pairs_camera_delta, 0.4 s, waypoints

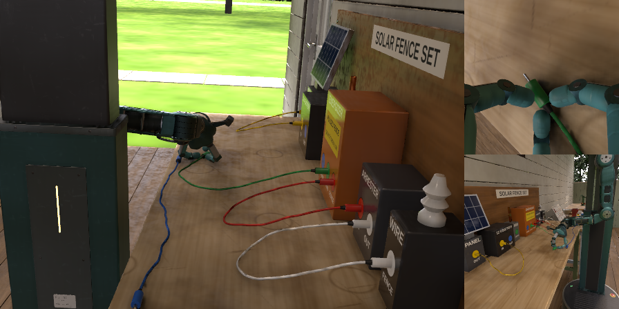R -80 2 1435, 11 56 82, -22 82 -53, 19, tips 0 -17 136, 16 9 136, -16 9 136. Base. Camera 469, 5 -95 -32

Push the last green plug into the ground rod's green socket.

position x=-1 y=+4 z=+1 rotation rx=-0.1 ry=-0.1 rz=+0.2 grip=-12 thumb thumb_x=+0 thumb_y=+6 thumb_z=+0 index index_x=-5 index_y=-3 index_z=+0 middle middle_x=+6 middle_y=-3 middle_z=+0 | base forward=+0 left=+0 turn_left=+0.0
